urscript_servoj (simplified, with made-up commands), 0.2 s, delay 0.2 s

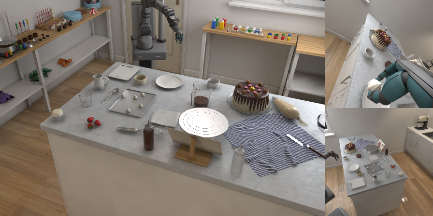R joints -16 9 12 88 1 47 -5, 487 241 248, 0 0 -100, 85 52 0, 14, tips 12 20 104, 12 56 106, 6 38 54. Torso joints 576. Base. Camera 2654 -77 1162, -82 8 -57, 8 100 1
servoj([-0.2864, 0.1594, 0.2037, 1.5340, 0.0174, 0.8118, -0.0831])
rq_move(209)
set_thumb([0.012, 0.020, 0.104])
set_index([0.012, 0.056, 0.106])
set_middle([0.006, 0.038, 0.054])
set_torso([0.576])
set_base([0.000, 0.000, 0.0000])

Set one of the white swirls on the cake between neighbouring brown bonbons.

servoj([-0.2870, 0.1585, 0.2038, 1.5346, 0.0164, 0.8120, -0.0821])
rq_move(255)
set_thumb([0.013, 0.028, 0.103])
set_index([0.013, 0.048, 0.104])
set_base([0.044, 0.121, -0.0766])
